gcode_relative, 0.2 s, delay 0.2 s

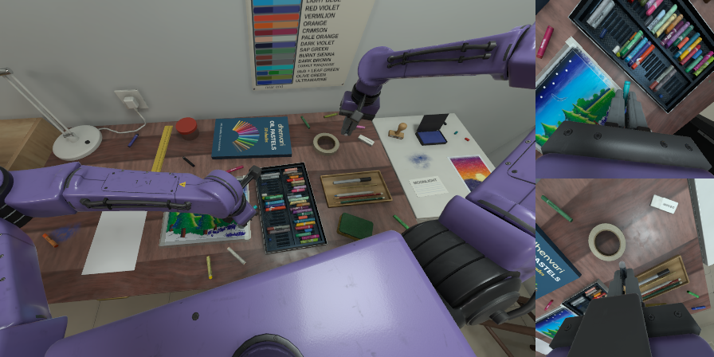R 475 -398 141, 0 0 -100, -52 -85 0, 9. L 320 -22 81, 12 -23 -97, -91 -42 -1, 9. Base. Head -17 61. Camera 113 -19 635, 47 -14 -87, -29 -96 0

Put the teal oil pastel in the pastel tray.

T1 G91 G1 X0.0 Y0.0 Z0.0 A0.0 B0.0 C0.0 S0.0
T2 G91 G1 X-15.9 Y-16.6 Z-18.9 A0.0 B-0.3 C-7.1 S6.3
